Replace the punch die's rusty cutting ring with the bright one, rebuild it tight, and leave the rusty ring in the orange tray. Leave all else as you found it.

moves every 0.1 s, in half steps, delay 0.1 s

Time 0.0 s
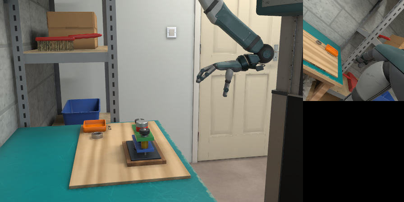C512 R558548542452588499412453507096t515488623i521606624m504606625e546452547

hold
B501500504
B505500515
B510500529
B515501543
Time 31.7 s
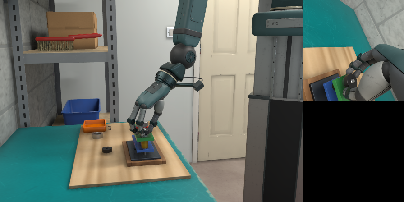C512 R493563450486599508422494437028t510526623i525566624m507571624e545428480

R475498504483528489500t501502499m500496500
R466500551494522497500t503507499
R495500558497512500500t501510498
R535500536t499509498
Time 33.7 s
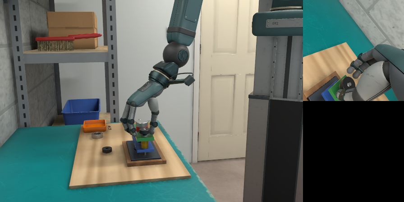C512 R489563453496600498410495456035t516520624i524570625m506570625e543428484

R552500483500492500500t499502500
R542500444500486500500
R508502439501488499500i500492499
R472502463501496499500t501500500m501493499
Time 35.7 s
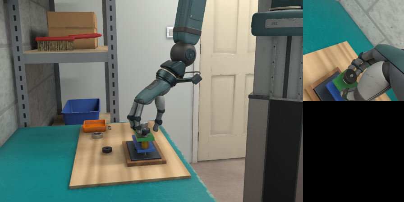C512 R496562450495600497412494452037t514523624i524574626m506577627e545427481

R452500513500508500500i500499500m500497499
R458498559500514500500
R496498560499510501500i500501500
R535498533t495506499
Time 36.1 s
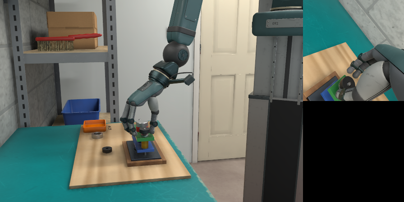C512 R490562452496600498411496455038t519518625i524570625m506570625e544428483

R552500483500492500500t499502500
R544500442500486500500
R508502439501488499500i500491499
R472502463501496499500i500495499
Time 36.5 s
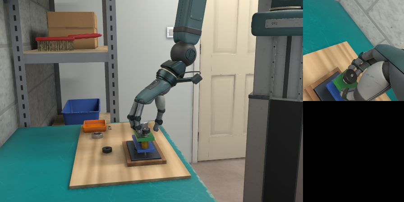C512 R497562449495600497413495452036t515523624i524573626m506576626e546427480

R452500513500506500500
R458500556500514500500i500500501
R496498560499512501500i500501500
R531498534499504501500t495506499
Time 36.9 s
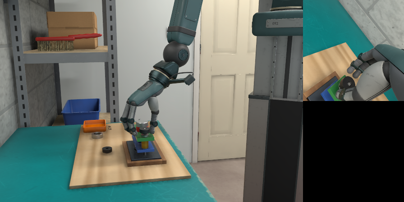C512 R490562452496600498411496455038t519518625i524570625m506571625e544428483

R527500495500496500500t499502500
R506500464500492500500
R499500469t501500500i500496500
hold
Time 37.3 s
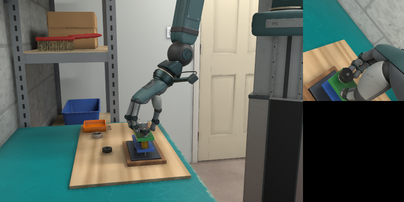C512 R493562452495600497411495455033t515523625i524573625m506570625e544427483

Ri500499500
hold
R498500496500498500500
R499502477500496500500
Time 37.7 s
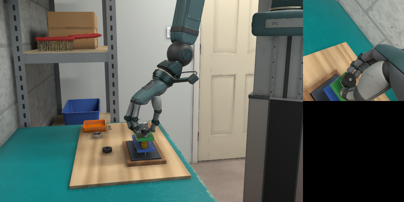C512 R493562451495600497411495454032t515523624i524570625m506570625e545427482

R495502468500494500500
R479500502500502500500
R473498543500510500500
R499498551500508500500t497504499
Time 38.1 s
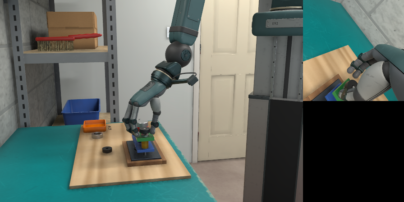C512 R491562449496600498411495454037t519518625i524570625m506570625e544428483

R529498530t496506499
R542500487500494500500
R537500452500488500500t500501500
R508502450500490500500t501500500i500493499
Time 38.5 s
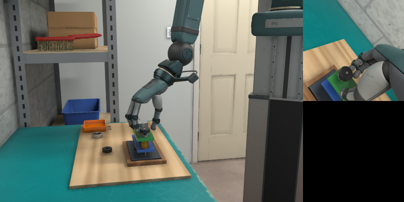C512 R495562453495600497411495455035t514523624i524577626m506570625e545426483

R475502468t501499500
R459500511500506500500
R465500549500512500500
R496498551500510500500t496503500
